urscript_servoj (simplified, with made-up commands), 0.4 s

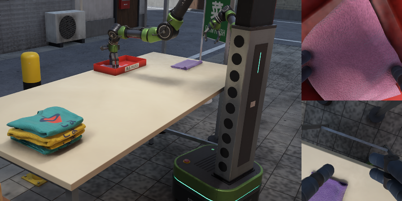R joints 36 -1 114 45 -92 114, 461 -378 147, 15 4 -99, -77 -63 -14, 47, tips 0 -33 146, 12 31 147, -12 31 147. L joints 22 21 68 28 -64 129, 613 391 32, -5 2 -100, 92 -38 -5, 109, tips 0 64 146, 12 -62 146, -12 -62 146. Torso joints 694. Base. Camera -1133 1636 603, 69 -63 -35, -66 -75 4
right: servoj([0.6232, -0.0226, 1.9960, 0.7829, -1.6115, 1.9944])
right: rq_move(160)
right: set_thumb([0.000, -0.033, 0.146])
right: set_index([0.012, 0.031, 0.147])
right: set_middle([-0.012, 0.031, 0.147])
left: servoj([0.3857, 0.3728, 1.1885, 0.4924, -1.1146, 2.2492])
left: rq_move(36)
left: set_thumb([0.000, 0.064, 0.146])
left: set_index([0.012, -0.062, 0.146])
left: set_middle([-0.012, -0.062, 0.146])
set_torso([0.694])
set_base([0.000, 0.000, 0.0000])

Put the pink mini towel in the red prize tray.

right: set_thumb([0.000, -0.032, 0.146])
right: set_index([0.012, 0.032, 0.147])
right: set_middle([-0.012, 0.032, 0.147])
left: servoj([0.3822, 0.3745, 1.1786, 0.4991, -1.1151, 2.2316])
left: rq_move(29)
left: set_thumb([0.000, 0.065, 0.145])
left: set_index([0.012, -0.065, 0.147])
left: set_middle([-0.012, -0.065, 0.147])
set_base([0.000, 0.000, 0.0002])
